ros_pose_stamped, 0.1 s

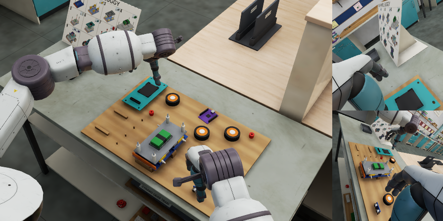R 633 -250 989, 0 0 -100, 71 70 0, 85, tips 21 6 153, 34 110 155, 9 111 155. L 972 235 904, 0 0 -100, -4 -100 0, 118, tips 21 12 152, 33 -127 155, 9 -127 154. Base. Camera 111 -545 1905, 54 42 -72, 61 -79 0
right_pose: {position: {x: 0.6330, y: -0.2503, z: 0.9894}, orientation: {x: 0.387, y: 0.922, z: -0.001, w: 0.002}}
right_gripper: {position: 0.0846}
right_thumb: {thumb_x: 0.0214, thumb_y: 0.0056, thumb_z: 0.1532}
right_index: {index_x: 0.0338, index_y: 0.1104, index_z: 0.1545}
right_middle: {middle_x: 0.0089, middle_y: 0.1109, middle_z: 0.1545}
left_pose: {position: {x: 0.9717, y: 0.2347, z: 0.9045}, orientation: {x: -1.000, y: 0.021, z: -0.002, w: 0.002}}
left_gripper: {position: 0.1184}
left_thumb: {thumb_x: 0.0214, thumb_y: 0.0117, thumb_z: 0.1524}
left_index: {index_x: 0.0332, index_y: -0.1270, index_z: 0.1546}
left_middle: {middle_x: 0.0092, middle_y: -0.1273, middle_z: 0.1544}
base: {forward: 0.0000, left: 0.0000, turn_left: 0.000}

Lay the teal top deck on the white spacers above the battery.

right_pose: {position: {x: 0.6331, y: -0.2501, z: 0.9894}, orientation: {x: 0.387, y: 0.922, z: 0.000, w: 0.002}}
right_gripper: {position: 0.0844}
right_thumb: {thumb_x: 0.0215, thumb_y: 0.0058, thumb_z: 0.1532}
right_index: {index_x: 0.0338, index_y: 0.1111, index_z: 0.1545}
right_middle: {middle_x: 0.0089, middle_y: 0.1107, middle_z: 0.1545}
left_pose: {position: {x: 0.9740, y: 0.2400, z: 0.8719}, orientation: {x: -1.000, y: -0.001, z: -0.003, w: 0.008}}
left_gripper: {position: 0.1187}
left_thumb: {thumb_x: 0.0214, thumb_y: 0.0118, thumb_z: 0.1524}
left_index: {index_x: 0.0336, index_y: -0.1269, index_z: 0.1544}
left_middle: {middle_x: 0.0092, middle_y: -0.1275, middle_z: 0.1543}
base: {forward: 0.0000, left: -0.0001, turn_left: 0.000}
